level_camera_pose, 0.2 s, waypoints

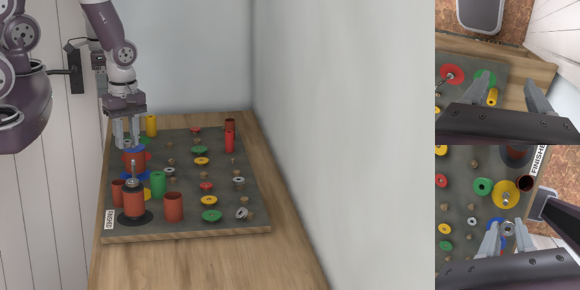R -235 648 1552, -1 100 -1, -87 -1 -50, 29. L -346 636 1920, 0 100 1, -10 -1 99, 66. Base. Camera 798, -1 39 92, 100 2 0
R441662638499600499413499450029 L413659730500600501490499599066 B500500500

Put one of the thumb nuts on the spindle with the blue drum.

R442662646500600500449500414023
